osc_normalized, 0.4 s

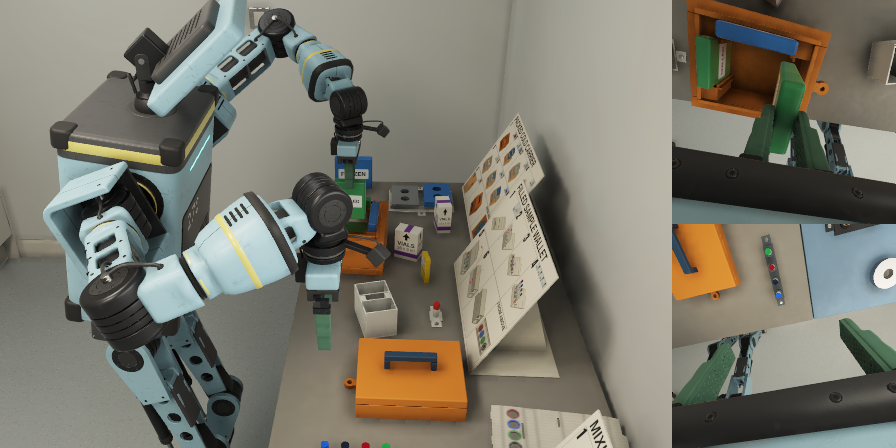R 410 -441 359, 1 0 -100, 0 -100 0, 110. L 414 240 249, 1 0 -100, -6 -100 0, 21. Base. Camera 491 -1278 1036, -6 85 -51, 100 6 -2

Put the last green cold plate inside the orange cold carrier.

[0.000, 0.000, 0.000, 0.000, 0.000, 0.000, -1.00, 0.005, -0.075, -0.025, 0.000, 0.000, 0.000, 0.99, 0.000, 0.000, 0.000]
